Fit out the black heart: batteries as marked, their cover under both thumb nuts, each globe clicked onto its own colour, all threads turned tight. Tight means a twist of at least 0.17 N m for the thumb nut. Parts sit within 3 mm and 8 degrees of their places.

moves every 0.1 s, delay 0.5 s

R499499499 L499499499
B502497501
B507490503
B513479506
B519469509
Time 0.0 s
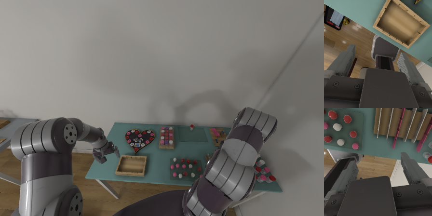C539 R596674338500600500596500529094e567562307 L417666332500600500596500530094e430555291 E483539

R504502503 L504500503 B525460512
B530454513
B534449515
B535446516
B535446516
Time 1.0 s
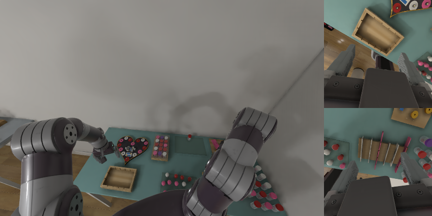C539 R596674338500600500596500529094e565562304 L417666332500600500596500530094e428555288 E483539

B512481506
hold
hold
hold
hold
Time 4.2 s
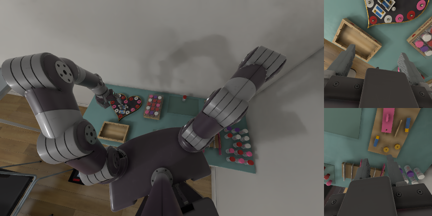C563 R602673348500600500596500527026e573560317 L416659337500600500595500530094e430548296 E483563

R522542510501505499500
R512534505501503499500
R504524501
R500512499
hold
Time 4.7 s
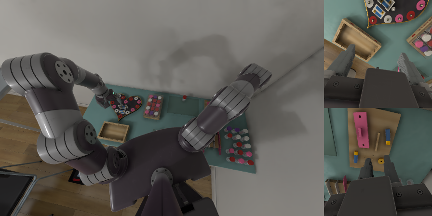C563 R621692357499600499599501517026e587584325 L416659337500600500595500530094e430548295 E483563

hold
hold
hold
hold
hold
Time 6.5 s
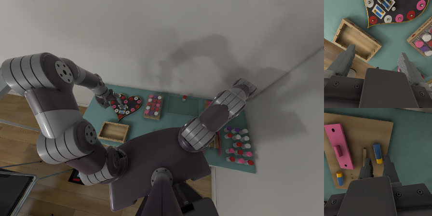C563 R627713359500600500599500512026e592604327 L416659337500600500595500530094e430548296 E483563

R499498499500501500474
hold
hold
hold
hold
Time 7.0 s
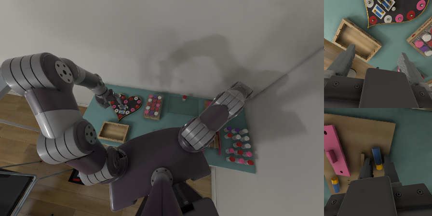C563 R627718359500600500599500512026e592610328 L416659337500600500595500530094e430548296 E483563

hold
R500489499
R499477499501499499500
R494463499501496500500
R486456499500493501500
R469460499499489501500
R452469500499486500500
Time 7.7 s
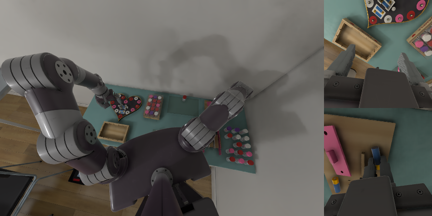C563 R627718359500600500599500511013e592610328 L416659337500600500595500530094e430548295 E483563

R439481500499484500500
R432491500500482501500
R430497500500482501500
R431499500500482501500
R430499499499482502500
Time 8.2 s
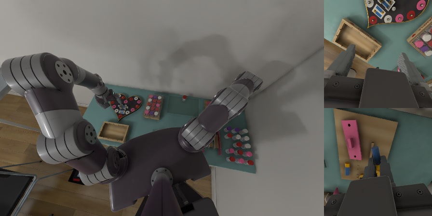C563 R621700360500600501598499521013e587591327 L416659337500600500595500530094e430548296 E483563

R430499499499482501500
R430500500500482501500
R430500500500482501500
R431499500500483501500
R430499500500482501500
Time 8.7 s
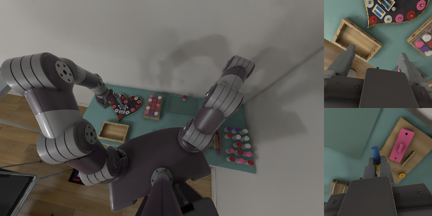C563 R586696360501600501586498551013e569577332 L416659337500600500595500530094e430548296 E483563

R431499500500482502500
R431500500500482502500
R431500500500482501500
R431500500500482501500
R431499500500482501500
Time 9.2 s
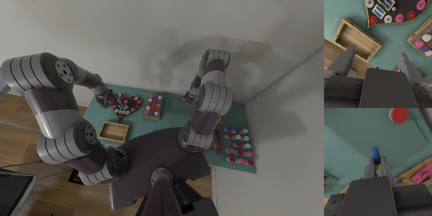C563 R550696361501600500565499576013e545573336 L416659337500600500595500530094e430548295 E483563

R431500500500483502500
R431500500500483502500
R430500501500482501500
R430499501499482501500
R432499500499482501500
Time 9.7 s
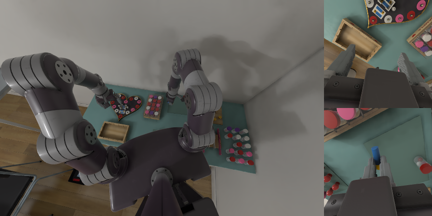C563 R513696361501600501537499593013e520573336 L416659337500600500595500530094e430548295 E483563

R436500500500483501500
R445500500500486501500
R458500500500489501500
R472500500500492502500
R486500499
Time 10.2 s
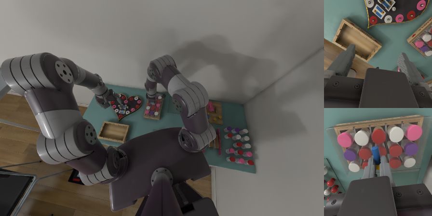C563 R477696362501600500506500600013e498579332 L416659337500600500595500530094e431548295 E483563

R496499499
hold
hold
hold
hold
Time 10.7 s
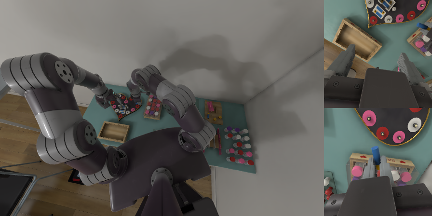C563 R451696362500600500483500598013e485587329 L416659337500600500595500530094e431548295 E483563

R502500500
hold
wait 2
B501504505
B504514519
R500499499 B507527535
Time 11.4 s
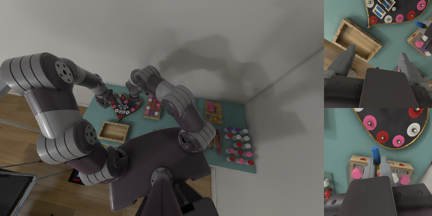C563 R450696362499600500482500598013e484587329 L416659337500600500595500530094e431548295 E483563

B509534543
B508530538
B505518523
hold
hold
R507498500500500501500
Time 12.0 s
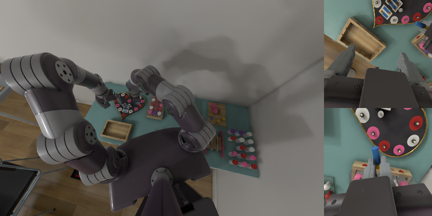C563 R448696362498600500482500598013e481587329 L415659337499600500595501530094e427548295 E483563

hold
hold
hold
hold
hold
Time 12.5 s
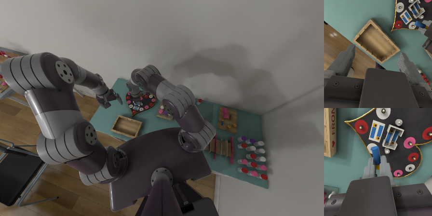C563 R451696362499600500482500598013e486587329 L418659337500600500595500530094e432548295 E483563

hold
R500499501500501500500
R496499507500507500500
R492500514500513500500
R489502519500517500500
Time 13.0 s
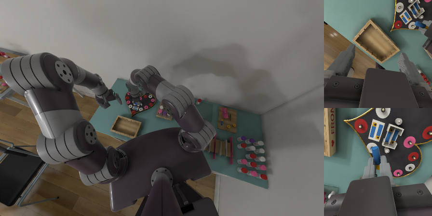C563 R451696362500600500482500598013e485587329 L417660337500600500595500530094e432548295 E483563

R489505521501518500500
R492512517501519500500
R494518511501519500500
R497520505501515501500
R499519501500511501500
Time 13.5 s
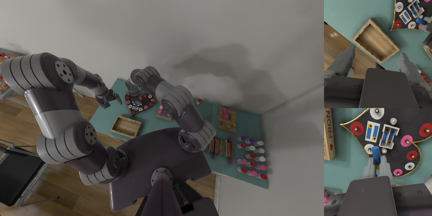C563 R448696365500600500492500600013e484590330 L416659337500600500595500530094e431548295 E483563

R501511500500506501500
R501503500
hold
hold
hold
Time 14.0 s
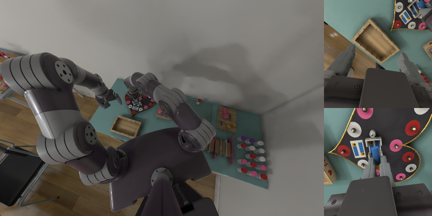C563 R444703373500600500524500597013e482603333 L416659336500600500595500530094e431548295 E483563

hold
R502508499500501500500
R502516499
R502515499
R501509499
R501504499
hold
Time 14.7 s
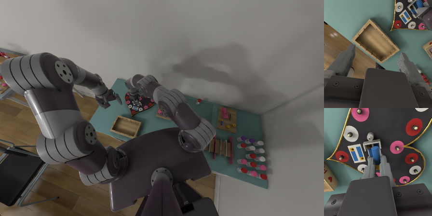C563 R444707373499600500529500596013e482606334 L416659337500600500595500530094e431548295 E483563

hold
hold
R501499499500500500510
R501499499500500500505
hold
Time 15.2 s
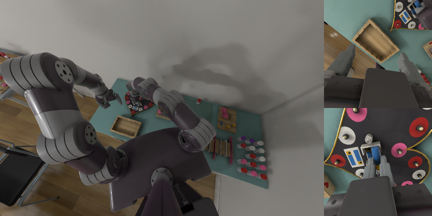C563 R444713373499600500530500595013e482611334 L416659337500600500595500530094e431548295 E483563

hold
R501498499
R501494499
R500489499
R496490499
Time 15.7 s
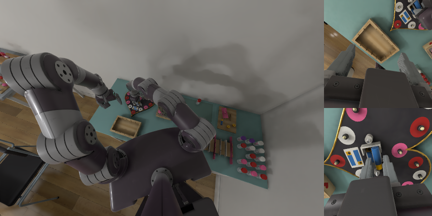C563 R444713373500600500530500595019e482611334 L416659337500600500595500530094e431548295 E483563

R493493498
R495497498
hold
hold
R501499500500500500482
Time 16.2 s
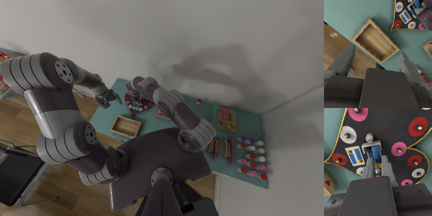C563 R444710373500600500530500595018e482609334 L416659337500600500595500530094e431548295 E483563

hold
hold
hold
hold
R501502499
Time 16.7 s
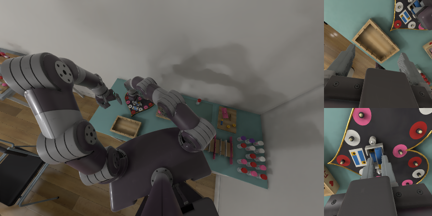C563 R442709372500600500530500595015e481610333 L416659337500600500595500530094e431548295 E483563

R501505499
R501507499
R501508499
R501511499
R501512498
R502510498
R502508498
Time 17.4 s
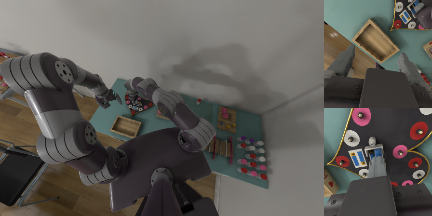C563 R442710373500600500530500595000e481611334 L416659337500600500595500530094e431548295 E483563

hold
R502506498
hold
hold
R502496498
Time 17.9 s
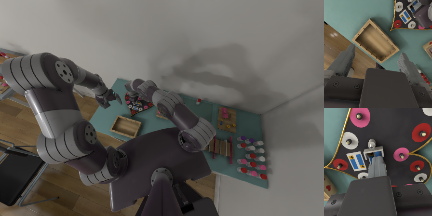C563 R441713373500600500530500595000e481615334 L416659337500600500595500530094e430548296 E483563

R503484498500501500500
R507468498500503500500
R516459494500506500528
R535464490500510500500
R553474486500514500500
R563486484499516499500
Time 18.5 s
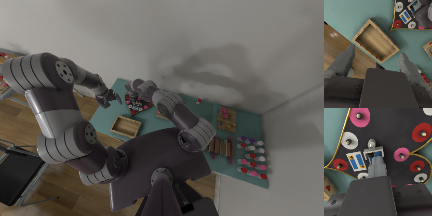C563 R442713373500600500530500595000e481614334 L416659337500600500595500530094e431548296 E483563

R568494483499517499500
R570498483499517499500
R569499482500517499500
R568499482500516499500
R569499481500516499500
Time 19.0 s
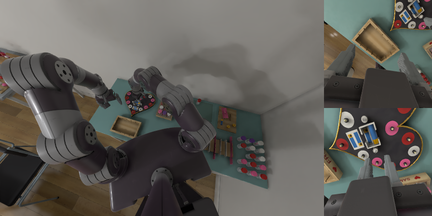C563 R455697369499600501543500590028e488590333 L416659337500600500595500530094e431548295 E483563

R570499481499517499500
R568499482499517499500
R568500483500517499500
R568500482500517499500
R568499482500516499500
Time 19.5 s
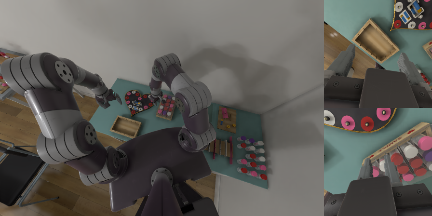C563 R490696361499600501568500573028e506576334 L416659337500600500595500530094e431548295 E483563

R568499482500516499500
R568499482500517499500
R568499482499517499500
R568500482499516499500
R568500483500516499500
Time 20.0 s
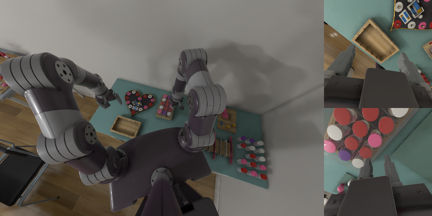C563 R527696352499600500587500549028e529571335 L416659337500600500595500530094e430548295 E483563

R568499483500517499500
R568498483500517499500
R569499481500517499500
R568500482500517499500
R568502482499517499500
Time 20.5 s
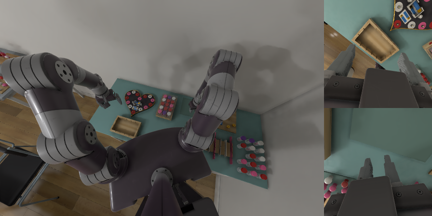C563 R563696343499600500598501520028e558570330 L416659337500600500595500530094e430548296 E483563

R565505482499516498500
R555514485499514498500
R541522488500512499500
R523524493500508499500
R509521496500504498500
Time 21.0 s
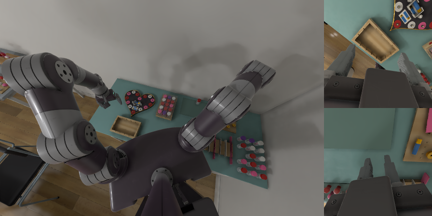C563 R599696335499600501599501489028e581574318 L416659337500600500595500530094e430548296 E483563

R502512498
R500503499500501499500
hold
hold
hold
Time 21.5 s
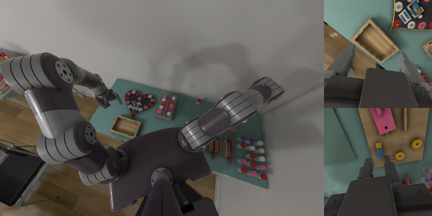C563 R623705329499600500594501467028e595586312 L416659337500600500595500530094e429548296 E483563

hold
R499499499
R498499499
hold
hold
hold
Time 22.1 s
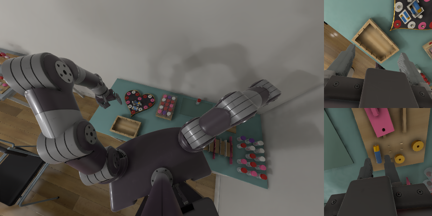C563 R624708329500600500594500465028e595589312 L416659337500600500595500530094e430548296 E483563

R499509499
R500519499
R500523499
R500519499
R499511499
hold
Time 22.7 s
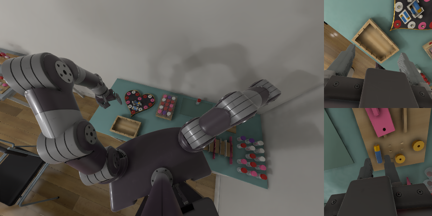C563 R624708329500600500594500465028e595589312 L416659337500600500595500530094e430548296 E483563

hold
hold
R500499499500500500472
hold
hold
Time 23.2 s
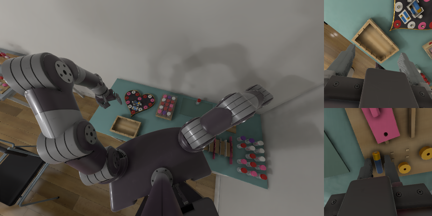C563 R624718329500600500594500465028e597598313 L416659337500600500595500530094e430548296 E483563

hold
hold
hold
R499488499
R498476499500499500500
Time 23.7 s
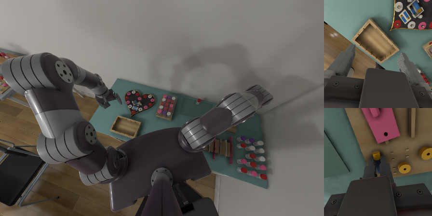C563 R624718329500600500594500465013e597598313 L416659337500600500595500530094e430548296 E483563

R492463501500496500500
R482456503500491500500
R465460507500487501500
R449470511500486501500
R438483513500485501500
R434493514500484501500
R433498514500484501500
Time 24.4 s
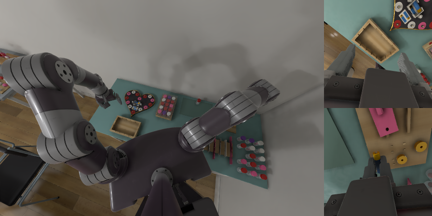C563 R622707329501600500595499469013e595589312 L416659337500600500595500530094e429548296 E483563

R431499514500484501500
R431499514500483501500
R432499514500483501500
R432499514500484501500
R432500513501484501500
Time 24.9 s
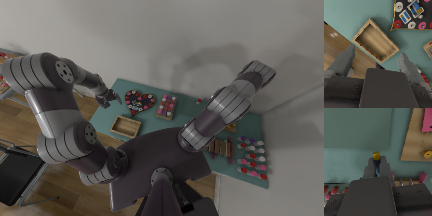C563 R593696336501600500600499496013e579573318 L416659337500600500595500530094e430548296 E483563

R431500513501484501500
R431500514500484501500
R432499514500484501500
R431499515500484501500
R431500514500484501500
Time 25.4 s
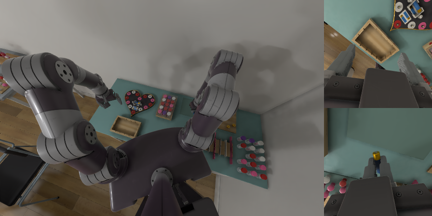C563 R557696344501600500597499525013e555570330 L416659337500600500595500530094e430548296 E483563

R431500515500484501500
R431500515500483501500
R431500515500484501500
R431500515500484502500
R432499514500484502500
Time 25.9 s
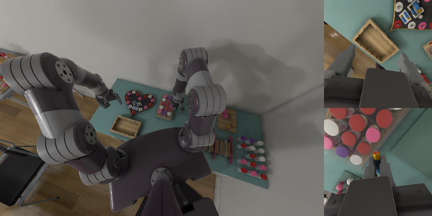C563 R521696352501600500585499552013e527570335 L416659337500600500595500530094e430548295 E483563

R432499514500484502500
R431500515500483501500
R432503515501483501500
R434507515501484501500
R444516512500486502500
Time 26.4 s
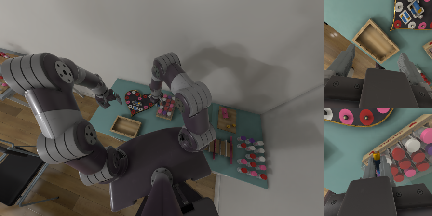C563 R485696359501600500566500575013e503576333 L416659337500600500595500530094e431548295 E483563

R456525509500488502500
R474527505501491501500
R490523502501494501500
R498513500
hold
